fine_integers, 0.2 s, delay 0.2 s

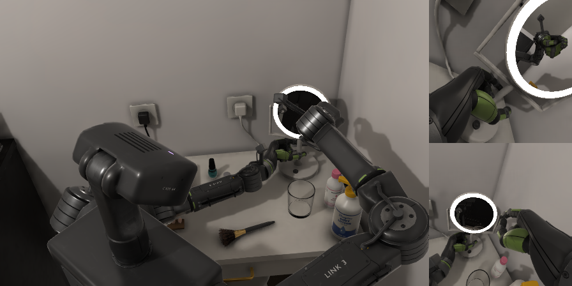R 624 8 1063, 24 37 -89, 97 -1 26, 0, tips 33 78 94, 29 110 121, 5 40 64, -10 37 58, -22 37 55. L 752 118 851, 80 -59 -15, -59 -81 0, 23, tips 15 -21 124, 16 -75 125, 6 -42 76, -10 -40 66, -21 -39 60. Camera -197 -438 1774, 55 55 -63, 66 -75 -7
62414,821,106342,-20593,-21516,-6901,0,3289,7837,9407,2897,11017,12088,521,4001,6436,-981,3732,5826,-2206,3738,5461,75208,11758,85136,20065,-6582,17333,2305,1530,-2073,12423,1646,-7513,12532,613,-4243,7565,-1010,-3982,6617,-2090,-3896,5960

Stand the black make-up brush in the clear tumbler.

61216,-2146,112408,-20850,-21585,-6294,0,3275,7821,9444,2904,11020,12085,519,4002,6427,-989,3734,5817,-2163,3672,5494,70760,10194,86491,23855,-7661,14658,2288,1501,-2126,12451,1503,-7348,12523,631,-4344,7412,-1022,-3995,6538,-2133,-3897,5909
